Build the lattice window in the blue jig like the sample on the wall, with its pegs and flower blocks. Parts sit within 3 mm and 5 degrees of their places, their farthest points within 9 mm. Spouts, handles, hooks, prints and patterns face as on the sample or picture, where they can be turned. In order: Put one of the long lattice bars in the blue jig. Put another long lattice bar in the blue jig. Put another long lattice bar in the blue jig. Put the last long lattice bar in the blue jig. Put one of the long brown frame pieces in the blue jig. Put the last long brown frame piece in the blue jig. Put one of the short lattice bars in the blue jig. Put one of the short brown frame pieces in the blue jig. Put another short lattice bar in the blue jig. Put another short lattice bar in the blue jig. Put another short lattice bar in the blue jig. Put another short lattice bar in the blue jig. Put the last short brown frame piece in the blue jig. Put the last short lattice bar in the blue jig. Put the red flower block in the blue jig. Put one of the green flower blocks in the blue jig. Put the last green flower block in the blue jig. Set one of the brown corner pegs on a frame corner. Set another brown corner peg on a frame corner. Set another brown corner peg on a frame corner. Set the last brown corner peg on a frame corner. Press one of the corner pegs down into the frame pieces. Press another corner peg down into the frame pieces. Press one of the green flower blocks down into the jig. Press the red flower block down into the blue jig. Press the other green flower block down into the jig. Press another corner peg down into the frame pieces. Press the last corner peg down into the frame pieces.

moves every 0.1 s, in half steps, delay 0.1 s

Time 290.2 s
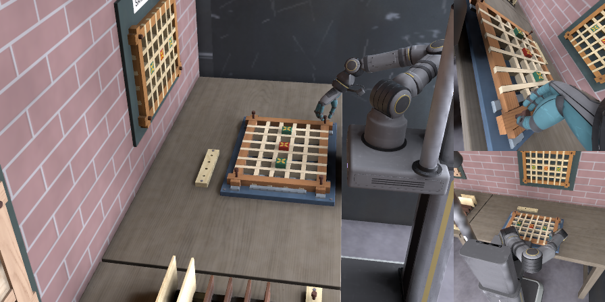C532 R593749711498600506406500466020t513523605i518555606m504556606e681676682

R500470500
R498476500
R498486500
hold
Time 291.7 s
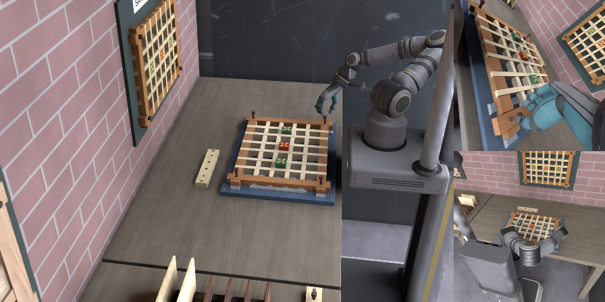C532 R593745711498600505406500465020t513523605i518555606m504556606e675664680

hold
hold
hold
hold
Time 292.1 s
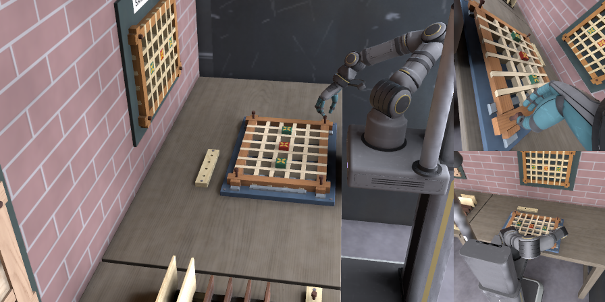C532 R593745711498600505406500465020t513523605i518555606m504556606e674661680

Re496496499
Re482476498
Re462454495
R498500500e444440492
Re434436492
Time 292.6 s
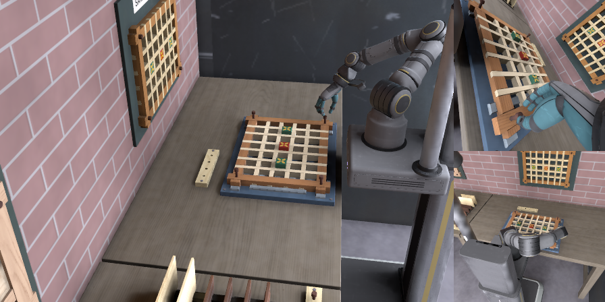C532 R593745710498600505406500465020t513523605i518556606m504556606e669656679

Re428438490
Re424442489
Re425450487
R499494504500500502500e443464488
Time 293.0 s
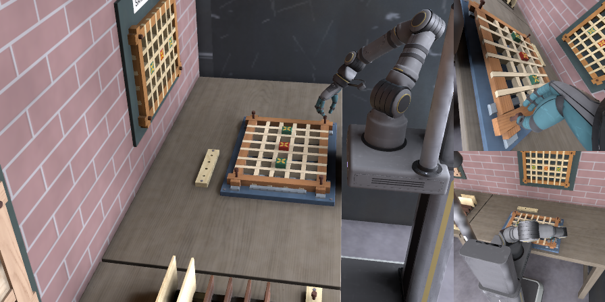C532 R593745710498600505406500465020t513523605i518556606m504556606e661648678

R499488504497502505500e470480488
R503484505491506512500e501498494
R505484505485510519500e526512503
R506490508479514526500
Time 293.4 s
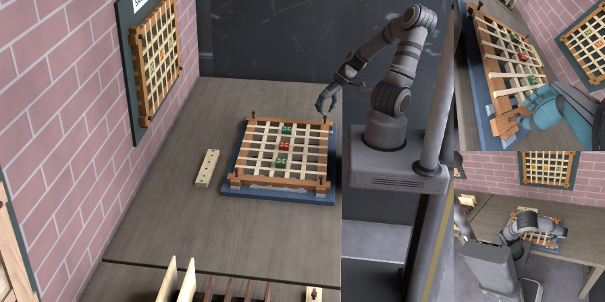C532 R593743711495600503406496467020t513523605i518556606m504556606e655645676

R508496508474518530500
R508504510473518532500
R506508508476518531500
R505510505481514524500
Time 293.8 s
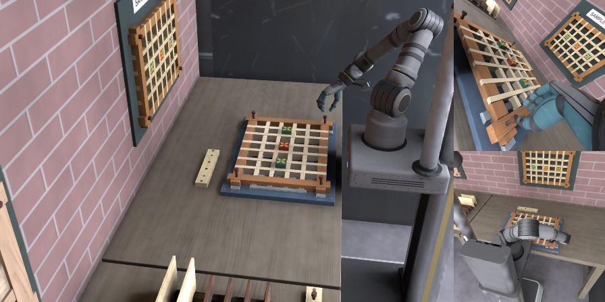C532 R594742712479597490405477477020t513523605i518556606m504556606e664652679

R503508505487510517500
R501504502
hold
hold
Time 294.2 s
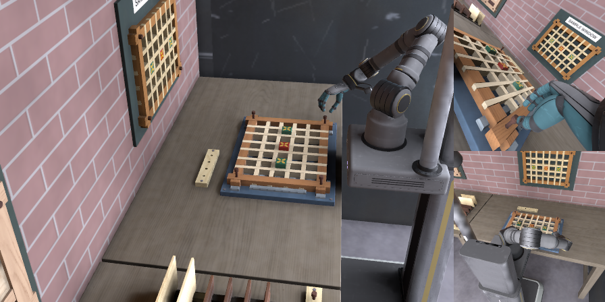C532 R594743712469594485407467484020t513523605i518556606m504556606e668656680

hold
Rt503501500i500503500
Rt521509499i501518500m499510503
Rt538526489i502543493m499533503
Rt540541475i503552484m500558491
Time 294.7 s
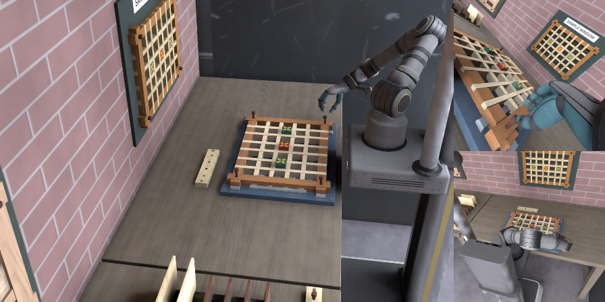C532 R594743712469594485407467485024t523526605i519565606m503561607e668656680

Rt523550464i503545478m501557482
Rt500545464
Rt491528478i501512490
Rt493512490i499500500m500507493
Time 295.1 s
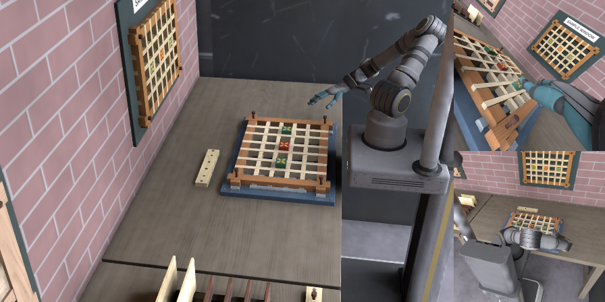C532 R594743712469594485407467484027t556579567i522616586m504621593e668656680

Rt495498502i496485513m499489507
Rt494485509i492458523m499450514
Rt486472511i493434519m500419493
Rt477462504i496440509m502427465
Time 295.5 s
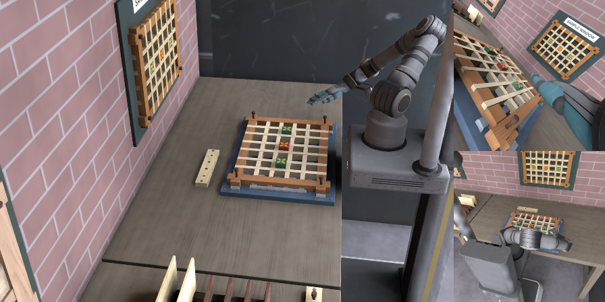C532 R594743712469594485407467484004t546578570i516594602m503595604e668656680

Rt474464497i499462500m505459459
Rt482476496m503489477
Rt490488497i500496499m500498492
Ri500497499m500500496
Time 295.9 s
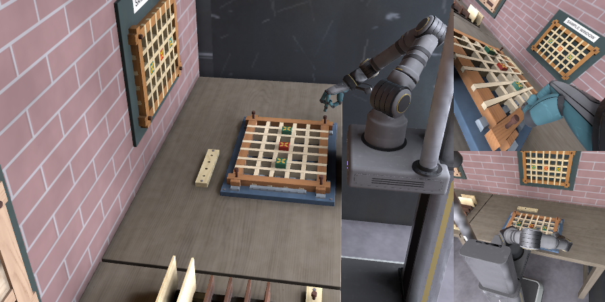C532 R594743712469594485407467484000t523542571i513546606m505537566e668656680

R498508501t499498498m500500497
R493520502t498498498i501496499
R493528502502500499500
R493530502
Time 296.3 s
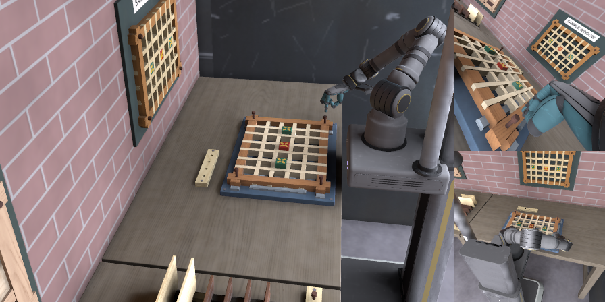C532 R594744713469594485407467484000t519538568i514542605m505537563e668657682

R498526501
R498520500500500500500
R500516500
R500514500
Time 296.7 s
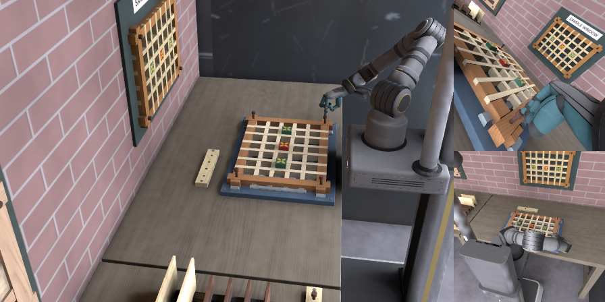C532 R593748713469594486407467484000t518537567i515541605m505537563e668659683

R500518500
R500520500
R500520500i500498499
R502520500
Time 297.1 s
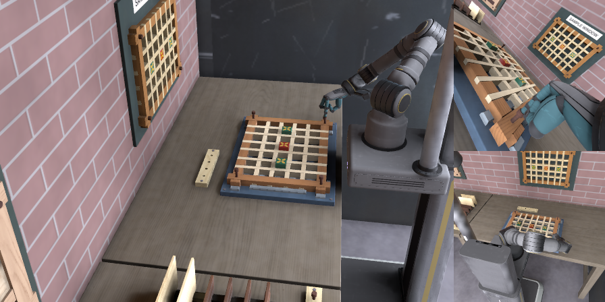C532 R593749713469594485407467484000t518537567i514542605m505537563e668660684

R502518500i500497499
R502518500i500495498
R500518502i501494498
R500518502i500497499
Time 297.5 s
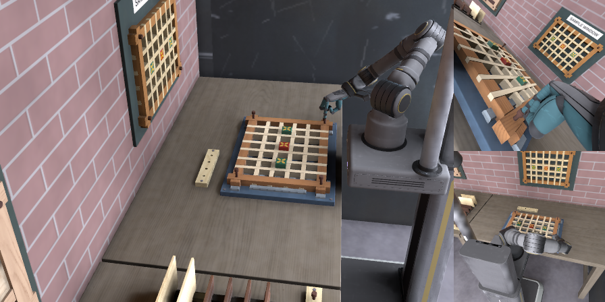C532 R594751713469594485407466484000t518537567i514543605m505537563e669661685

R500520502i501494498
R502520500i500496499
R500518500
R502518500i501495498
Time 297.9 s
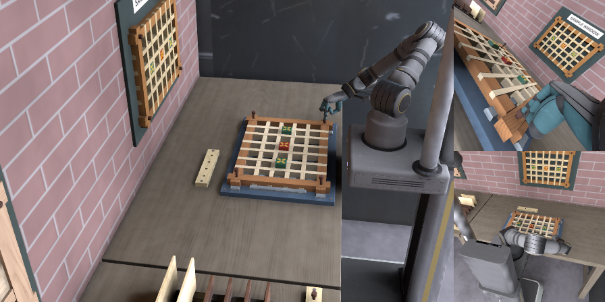C532 R594752713469594485407466484000t518537567i514542605m505537563e669662686

R501518502
R501520502i500496499
R501518502i500496499
R502518500
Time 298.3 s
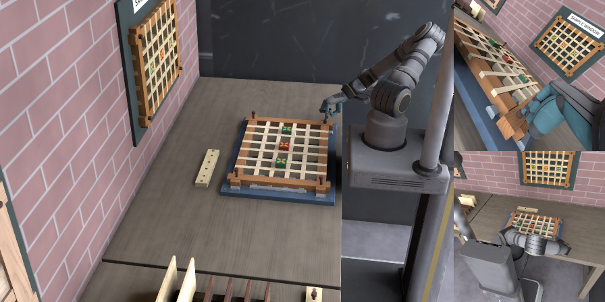C532 R594753713469594485407466484000t518537567i515540604m505537563e669663686

R500520500i500497499
R500520502i500498499
hold
R500520502
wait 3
R500522502
R500524502i500499500
R500526500
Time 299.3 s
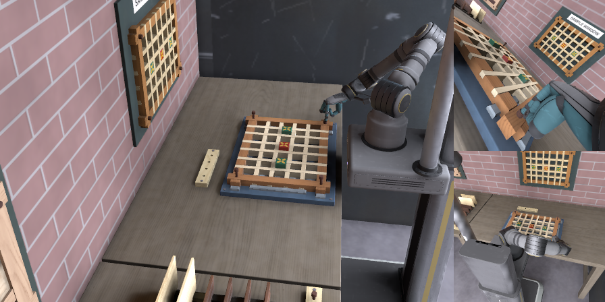C532 R594753713468594485407466484000t518537567i514540605m505537563e669664686

hold
Ri500498499
R498526501i500497499
Ri501496498
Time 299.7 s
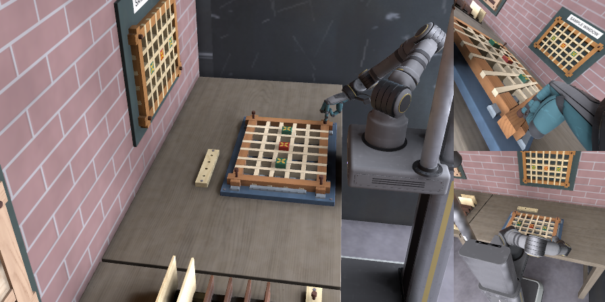C532 R594753713468594485407466484000t518537567i514542605m505537563e669664686

hold
R498526501
Ri501494498
Ri501493498
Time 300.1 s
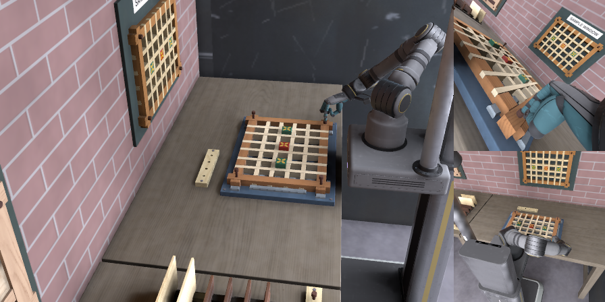C532 R594753713468593485407465484000t518537567i514543605m505537563e670664686

hold
hold
R498490501i501493497
R496476501
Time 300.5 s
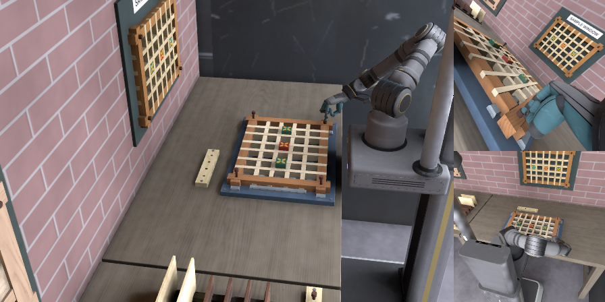C532 R594753713468594485407466484000t518537567i514542605m505537563e669663686

R494450500i501492497
R490428499i500500501
R472422503i499504502
R449430508
